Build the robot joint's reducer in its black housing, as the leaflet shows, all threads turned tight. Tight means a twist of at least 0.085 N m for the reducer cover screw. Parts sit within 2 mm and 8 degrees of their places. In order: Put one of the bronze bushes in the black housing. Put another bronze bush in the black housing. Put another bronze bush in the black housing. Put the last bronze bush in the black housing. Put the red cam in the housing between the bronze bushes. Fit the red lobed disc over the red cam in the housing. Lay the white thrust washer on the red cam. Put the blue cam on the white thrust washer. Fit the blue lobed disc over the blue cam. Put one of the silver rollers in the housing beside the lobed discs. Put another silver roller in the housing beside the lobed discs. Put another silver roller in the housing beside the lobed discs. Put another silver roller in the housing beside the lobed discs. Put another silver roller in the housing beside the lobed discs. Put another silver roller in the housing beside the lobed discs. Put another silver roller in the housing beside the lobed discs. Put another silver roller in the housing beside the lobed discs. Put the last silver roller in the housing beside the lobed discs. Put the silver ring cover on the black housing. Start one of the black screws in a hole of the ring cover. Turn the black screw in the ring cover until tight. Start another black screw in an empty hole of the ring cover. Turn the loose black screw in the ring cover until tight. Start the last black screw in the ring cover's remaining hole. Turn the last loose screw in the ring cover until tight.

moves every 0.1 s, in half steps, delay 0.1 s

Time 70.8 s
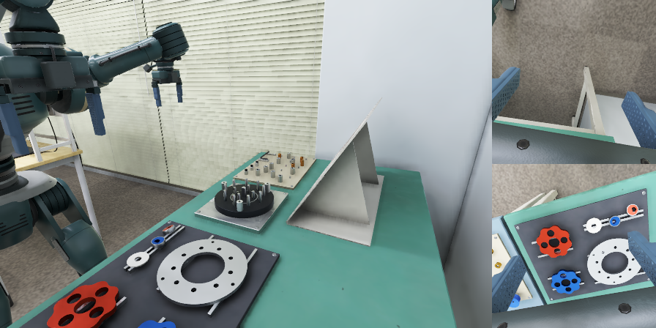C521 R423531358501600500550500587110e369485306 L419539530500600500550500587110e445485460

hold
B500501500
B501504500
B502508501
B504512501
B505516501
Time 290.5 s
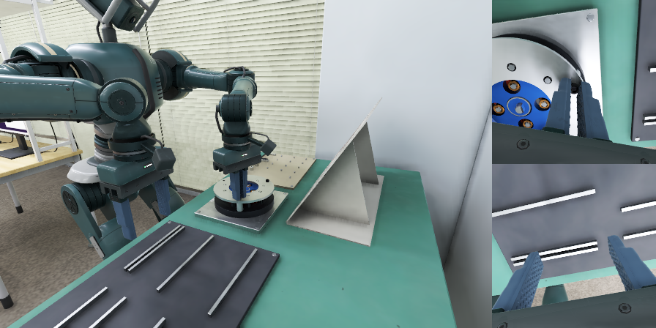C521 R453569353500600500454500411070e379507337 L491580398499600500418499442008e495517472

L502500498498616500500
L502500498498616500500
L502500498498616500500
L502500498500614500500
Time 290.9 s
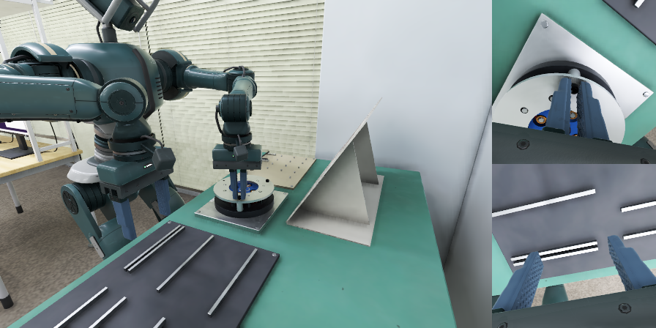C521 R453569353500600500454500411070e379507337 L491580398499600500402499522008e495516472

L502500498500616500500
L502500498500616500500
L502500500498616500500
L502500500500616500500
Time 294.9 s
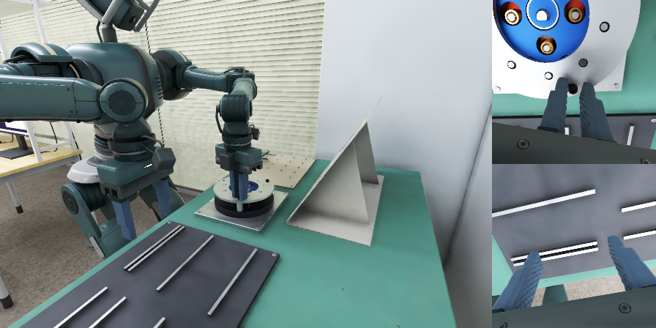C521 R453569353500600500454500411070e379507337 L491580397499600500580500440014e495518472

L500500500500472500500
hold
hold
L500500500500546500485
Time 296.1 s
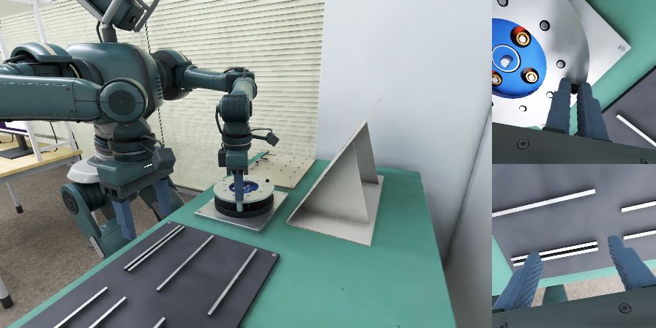C521 R453569353500600500454500411070e379507337 L491580397499600500499500400008e495517472

L502500500498614500500
L502500500500616500500
L502500500500618500500
L502500500500616500500
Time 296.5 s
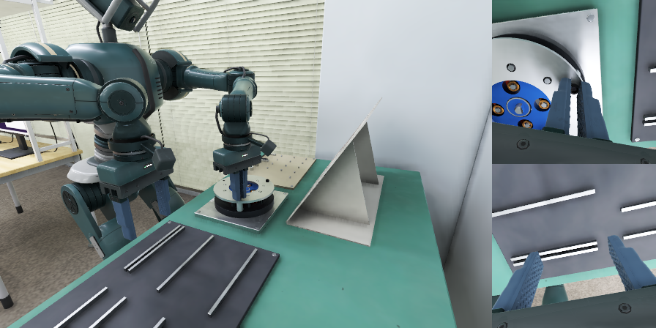C521 R453569353500600500454500411070e379507337 L491580397499600500418499442008e495517472

L502500500500616500500
L502500500500614500500
L502500500498616500500
L502500500498616500500
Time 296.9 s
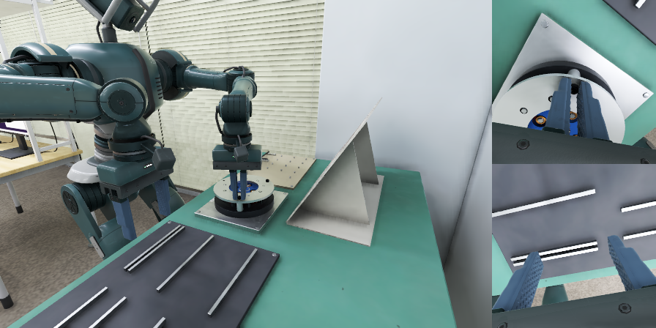C521 R453569353500600500454500411070e379507337 L491580398499600500402499521008e494516472

L502500500500616500500
L502500500500616500500
L502500500500616500500
L502500500500616500500
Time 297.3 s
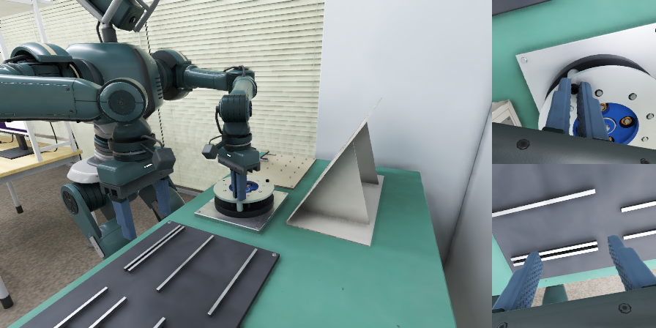C521 R453569353500600500454500411070e379507337 L491580397499600500450500587008e495516472

L502500500500614500500
L502500500500616500500
L502500500500616500500
L502500500500616500500
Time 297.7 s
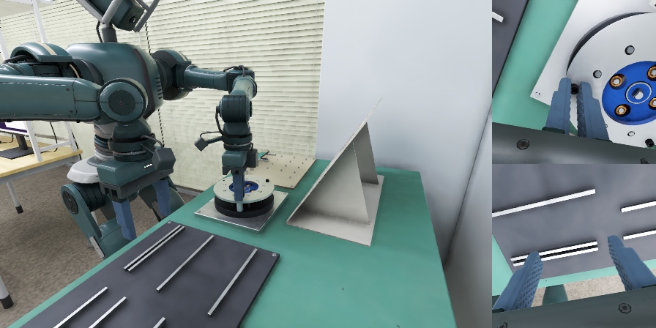C521 R453569353500600500454500411070e379507337 L491580397499600500530500595008e495516472

L502500500498616500500
L502500500498616500500
L502500500500600500510
L502500500500522498506
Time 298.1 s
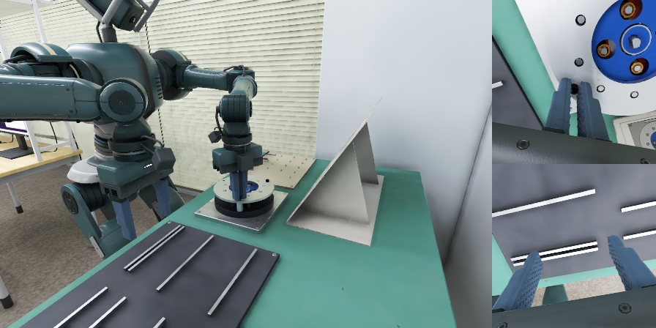C521 R453569353500600500454500411070e379507337 L491580397499600499586501550008e495516472

L498500500500440500500
L498500500500394500500
L500500500500384500500
L500500500500384500500
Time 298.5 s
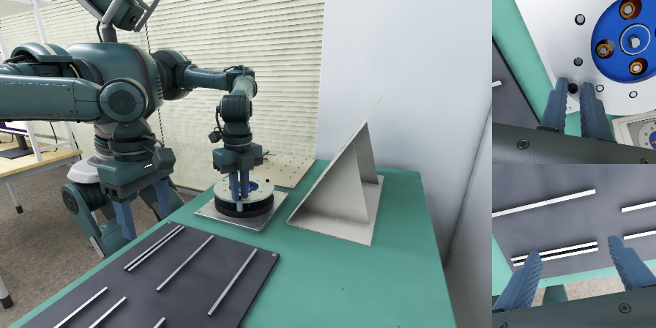C521 R453569353500600500454500411070e379507337 L491580398499600499586501551014e495516472

L500500500500384500500
L500500500500384500500
L498500500500384500500
L498500500500386500500
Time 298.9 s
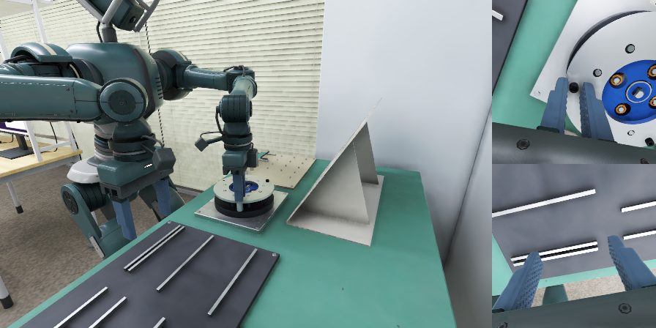C521 R453569353500600500454500411070e379507337 L491580397500600500510500600014e495516472

L500500500500384500500
L500500500500384500500
L500500500500384500500
L500500500500386500500
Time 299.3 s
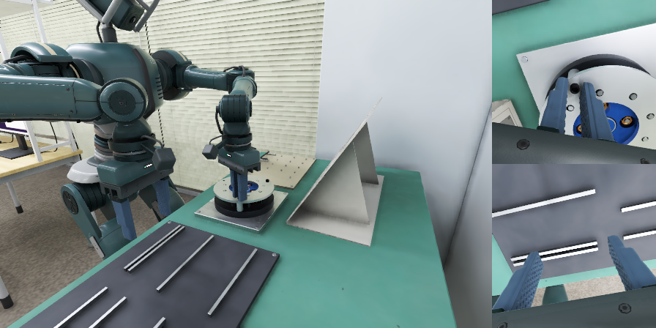C521 R453569353500600500454500411070e379507337 L491580397499600500433500574014e495516472

L500500500500386500500
L500500500500384500500
L500500500500382500500
L500500500500384500500
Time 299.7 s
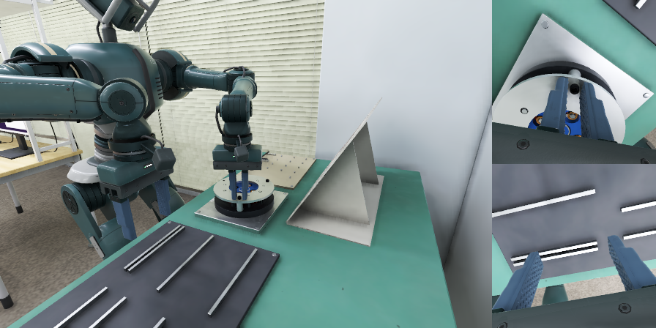C521 R453569353500600500454500411070e379507337 L491580397499600500400499500014e495516472

L500500500500386500500
L500500500500386500500
L500500500500384500500
L500500500500384500500
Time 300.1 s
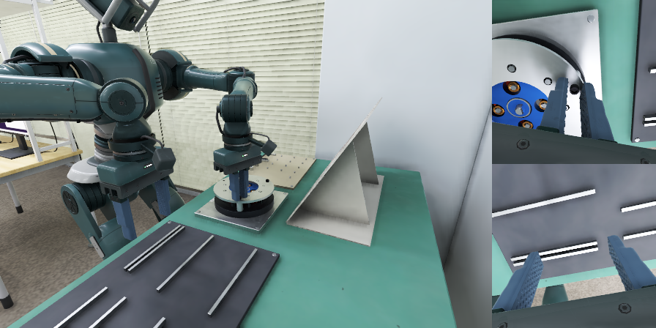C521 R453569353500600500454500411070e379507337 L491580397499600500432499426014e495517472

L500500500500384500500
L500500500502384500500
L500500500502384500500
L498500500500384500500
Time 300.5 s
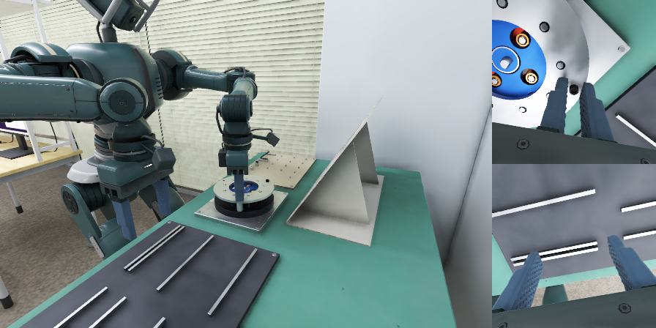C521 R453569353500600500454500411070e379507337 L491580398499600499509500400014e495517472

L500500500500384500500
L500500500500384500500
L500500500502392500500
L500500500500432500500
